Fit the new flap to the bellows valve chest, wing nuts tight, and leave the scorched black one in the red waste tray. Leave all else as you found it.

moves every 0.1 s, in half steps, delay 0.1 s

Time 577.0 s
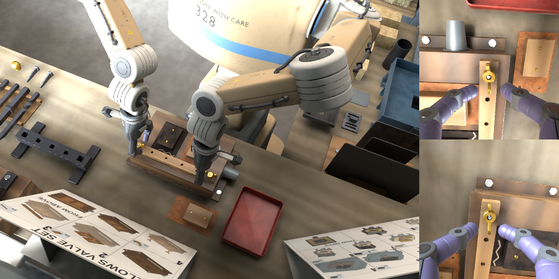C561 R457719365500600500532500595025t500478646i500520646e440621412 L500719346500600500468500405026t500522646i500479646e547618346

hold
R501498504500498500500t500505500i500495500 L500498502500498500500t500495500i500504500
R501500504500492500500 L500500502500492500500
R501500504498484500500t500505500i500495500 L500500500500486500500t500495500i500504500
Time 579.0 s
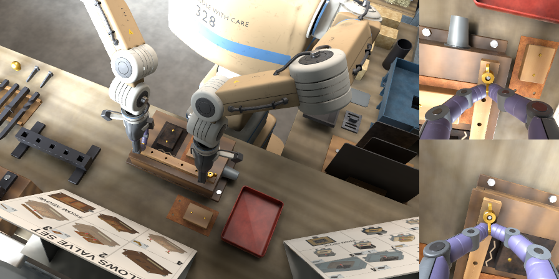C561 R458719366500600500515500599000t500493646i500507646e440620412 L500719346500600500483500401000t500506646i500491646e547619345

R501482506500478500500 L500480500500478500500
R503478507e497496503 L501476504
R504478511500502500500e493496504 L505478512500502500500
R512488529500516500500 L515490532500516500500
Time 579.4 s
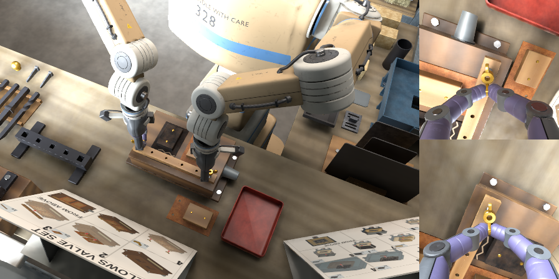C561 R458715367500600500503500600000t500493646i500507646e439619413 L500715346500600500496500400000t500505646i500491646e548618345

R520500552500528500500 L525500557500526500500
R529510579500534500500 L538508583500530500500
R535514595500534498500 L546514599500532500500e494494507
R533516588500532498500 L542518592500532498500
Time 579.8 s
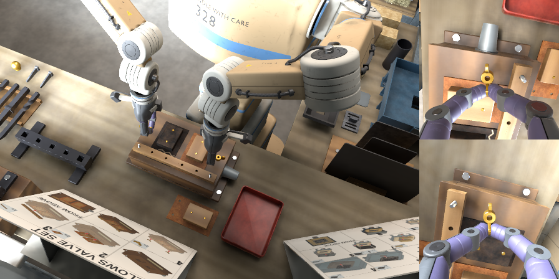C561 R463716380500600499523501597000t500493646i500507646e433618416 L507716359499600499477499403000t500505645i500491646e550616345

R527520570502530500500 L533520576500530498500
R518526547502520500500 L523526551500518498500
R512528528 L514528528
R507524512 L505522512502500500500
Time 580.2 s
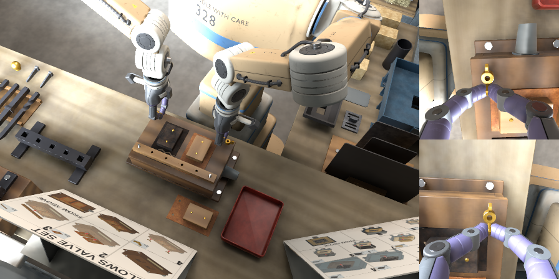C561 R468722393500600499540501591000t500493646i500507646e429622416 L513722373500600499461499408000t500505645i500491646e546617347

R503512505 L503512505
R501504502 L501506502
hold
hold
